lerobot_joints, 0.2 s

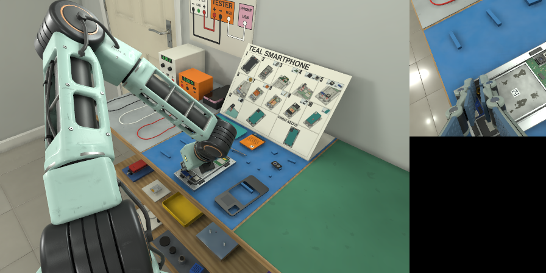R joints -40 61 -58 129 -64 -74 -139, 506 55 38, 44 44 -78, 70 -72 -1, 8. Torso joints 405. Base. Camera -120 -171 647, 77 21 -60, 26 -96 0
{"j1.pos": -39.8, "j2.pos": 60.7, "j3.pos": -58.0, "j4.pos": 129.4, "j5.pos": -63.7, "j6.pos": -74.3, "j7.pos": -139.2, "grip.pos": 6, "t1.pos": 405.1, "forward.pos": 0.0, "left.pos": 0.0, "turn_left.pos": 0.0}

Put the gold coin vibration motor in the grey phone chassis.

{"j1.pos": -39.7, "j2.pos": 60.7, "j3.pos": -58.0, "j4.pos": 129.2, "j5.pos": -64.1, "j6.pos": -74.2, "j7.pos": -138.9, "grip.pos": 4, "t1.pos": 405.0, "forward.pos": 0.0, "left.pos": 0.1, "turn_left.pos": 0.0}
